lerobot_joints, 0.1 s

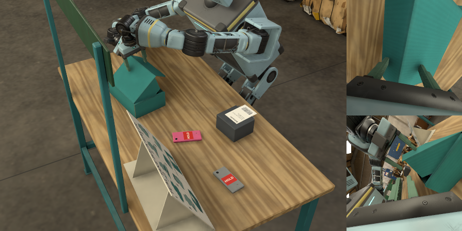R joints 80 52 -49 101 -31 53 -28, 512 -128 149, -1 100 -1, 64 0 -77, 15. L joints 138 1 -94 59 113 -99 -30, 552 -21 161, -15 0 -99, 99 0 -15, 80. Torso joints 316. Base. Camera 1251 1407 1172, -40 -65 -64, -84 55 -3
{"right_j1.pos": 80.4, "right_j2.pos": 52.3, "right_j3.pos": -48.9, "right_j4.pos": 101.1, "right_j5.pos": -30.9, "right_j6.pos": 53.2, "right_j7.pos": -28.0, "right_grip.pos": 14, "left_j1.pos": 138.3, "left_j2.pos": 0.5, "left_j3.pos": -94.2, "left_j4.pos": 59.4, "left_j5.pos": 112.6, "left_j6.pos": -98.9, "left_j7.pos": -30.3, "left_grip.pos": 72, "t1.pos": 316.2, "forward.pos": 0.0, "left.pos": 0.0, "turn_left.pos": 0.0}

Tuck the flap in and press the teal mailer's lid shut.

{"right_j1.pos": 87.5, "right_j2.pos": 54.0, "right_j3.pos": -53.1, "right_j4.pos": 94.1, "right_j5.pos": -33.8, "right_j6.pos": 58.1, "right_j7.pos": -17.2, "right_grip.pos": 9, "left_j1.pos": 138.3, "left_j2.pos": 0.6, "left_j3.pos": -94.3, "left_j4.pos": 59.5, "left_j5.pos": 112.5, "left_j6.pos": -98.8, "left_j7.pos": -30.3, "left_grip.pos": 72, "t1.pos": 316.2, "forward.pos": 0.0, "left.pos": 0.0, "turn_left.pos": 0.0}
